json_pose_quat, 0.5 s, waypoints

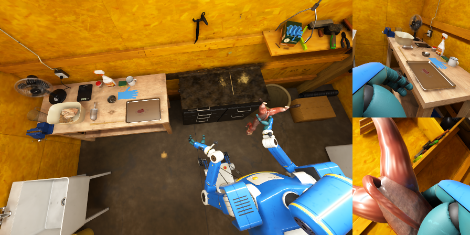R 530 -204 1248, 92 38 -9, 38 -92 1, 28, tips 15 24 123, 22 68 124, 4 68 124. L 480 292 1181, 78 -12 -62, -15 -99 0, 89, tips 15 5 124, 21 -98 125, 4 -98 126. Base. Camera 333 424 2231, 31 -1 -95, -22 -97 -6
{"right": {"position": [0.530, -0.204, 1.248], "rotation": [0.130, -0.723, -0.147, -0.663], "gripper": 0.028, "thumb": [0.015, 0.024, 0.123], "index": [0.022, 0.068, 0.124], "middle": [0.004, 0.068, 0.124]}, "left": {"position": [0.480, 0.292, 1.181], "rotation": [0.034, 0.897, -0.069, 0.436], "gripper": 0.089, "thumb": [0.015, 0.005, 0.124], "index": [0.021, -0.098, 0.125], "middle": [0.004, -0.098, 0.126]}, "base": [0.000, 0.000, 0.000]}

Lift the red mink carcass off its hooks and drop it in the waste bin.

{"right": {"position": [0.505, -0.190, 1.186], "rotation": [0.149, -0.728, -0.166, -0.649], "gripper": 0.013, "thumb": [0.022, 0.055, 0.112], "index": [0.020, 0.044, 0.116], "middle": [0.005, 0.058, 0.120]}, "left": {"position": [0.479, 0.292, 1.181], "rotation": [0.034, 0.896, -0.069, 0.437], "thumb": [0.015, 0.006, 0.124], "index": [0.021, -0.099, 0.125], "middle": [0.004, -0.098, 0.125]}}
